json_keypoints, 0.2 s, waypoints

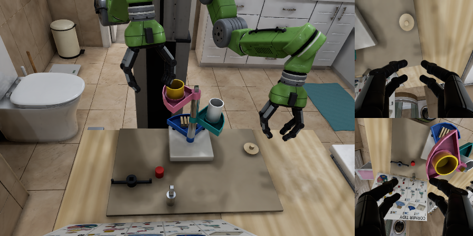R 477 -34 1140, 30 12 -95, -29 96 3, 65, tips 18 -40 147, 18 40 147, -18 39 146, -18 -39 146. L 528 330 1009, 30 -4 -95, 24 97 3, 27, tips 18 22 146, 18 -21 146, -18 -21 146, -18 21 146. Base. Camera 985 -21 1497, -72 9 -68, 6 100 7
{"right": {"points": [441.1, -48.8, 1254.0, 489.4, -74.4, 1139.1, 464.8, 6.5, 1141.8], "thumb": [18.4, -40.3, 146.8], "index": [18.4, 40.4, 147.0], "middle": [-18.4, 39.4, 146.4], "ring": [-18.4, -39.4, 146.4]}, "left": {"points": [492.2, 334.5, 1123.4, 533.6, 352.5, 1009.8, 522.5, 306.6, 1008.3], "thumb": [18.4, 21.9, 146.4], "index": [18.4, -21.3, 146.1], "middle": [-18.4, -21.3, 146.0], "ring": [-18.4, 21.1, 146.0]}, "base": [0.0, 0.0, 0.000]}

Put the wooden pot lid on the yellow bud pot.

{"right": {"points": [463.0, -89.7, 1241.2, 511.6, -119.4, 1127.5, 489.9, -38.1, 1128.1], "index": [18.4, 40.7, 147.0], "middle": [-18.4, 39.5, 146.3], "ring": [-18.4, -39.8, 146.5]}, "left": {"points": [473.3, 336.5, 1102.6, 516.9, 347.4, 988.6, 497.9, 301.8, 987.7], "thumb": [18.4, 22.6, 146.6], "index": [18.4, -22.8, 146.4], "middle": [-18.4, -22.8, 146.2], "ring": [-18.4, 22.7, 146.3]}, "base": [0.7, -0.3, -0.001]}
